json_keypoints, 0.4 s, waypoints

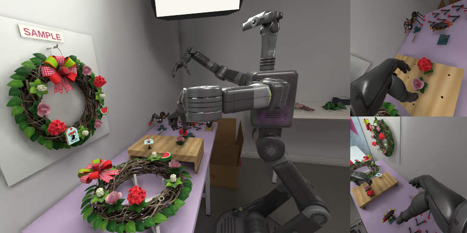R 500 -292 377, -21 43 -88, 90 43 0, 96, tips 15 -12 123, 21 106 124, 4 106 125, -13 107 122, -28 104 102. L 421 110 90, 1 0 -100, -79 61 -1, 68, tips 15 -5 124, 24 -88 125, 6 -88 126, -10 -40 66, -21 -39 60. Base. Camera 170 911 404, 31 -91 -27, -95 -30 -7
{"right": {"points": [525.1, -343.8, 481.8, 447.9, -316.9, 376.6, 552.4, -266.6, 376.7], "thumb": [15.0, -12.0, 123.1], "index": [21.1, 105.6, 124.2], "middle": [4.0, 106.3, 125.3], "ring": [-12.5, 106.7, 121.6], "little": [-28.1, 104.4, 102.2]}, "left": {"points": [420.4, 110.8, 209.6, 386.1, 137.3, 89.4, 456.1, 83.6, 89.9], "thumb": [15.2, -4.7, 124.5], "index": [23.8, -87.8, 125.4], "middle": [6.1, -88.2, 125.5], "ring": [-9.9, -40.1, 65.9], "little": [-21.0, -39.5, 59.7]}, "base": [0.0, 0.0, 0.000]}

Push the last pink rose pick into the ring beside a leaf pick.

{"right": {"points": [525.2, -343.9, 481.7, 448.0, -317.1, 376.4, 552.5, -266.8, 376.4]}, "left": {"points": [420.6, 109.7, 173.5, 389.6, 134.0, 53.6, 451.8, 86.3, 53.4], "thumb": [15.2, -9.8, 124.5], "index": [23.8, -81.1, 125.4], "middle": [6.1, -81.6, 125.5], "ring": [-10.0, -40.1, 65.6], "little": [-21.5, -39.5, 59.0]}, "base": [-0.1, -0.1, 0.000]}
